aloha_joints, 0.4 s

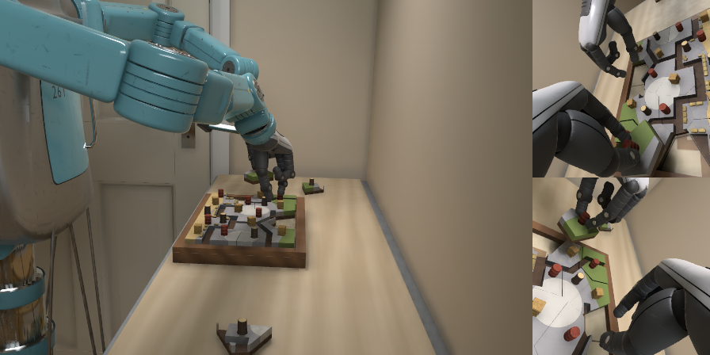R joints 77 17 -92 92 48 -49 36, 493 56 100, 7 4 -100, 64 76 8, 11, tips 15 28 125, 15 66 125, 7 44 74. L joints 98 58 -115 107 94 -33 -14, 467 212 116, 0 1 -100, -54 84 1, 2, tips 15 -35 125, 16 -59 126, 6 -44 70. Torso joints 374. Base. Camera 421 -944 377, 5 97 -24, 100 -5 2
[1.719, 1.012, -2.003, 1.860, 1.644, -0.574, -0.245, 0.02, 0.015, -0.035, 0.125, 0.016, -0.059, 0.126, 0.006, -0.044, 0.070, 1.346, 0.301, -1.601, 1.611, 0.844, -0.853, 0.634, 0.12, 0.015, 0.028, 0.125, 0.015, 0.066, 0.125, 0.007, 0.044, 0.074, 0.374, 0.000, 0.000, 0.000]

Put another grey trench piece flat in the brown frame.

[1.555, 0.776, -1.803, 1.925, 0.925, -0.813, 0.820, 0.00, 0.016, -0.038, 0.124, 0.016, -0.056, 0.125, 0.006, -0.044, 0.070, 1.363, 0.583, -1.625, 1.808, 0.950, -0.782, 0.493, 0.12, 0.015, 0.029, 0.125, 0.015, 0.066, 0.126, 0.007, 0.044, 0.075, 0.374, 0.000, 0.000, 0.000]
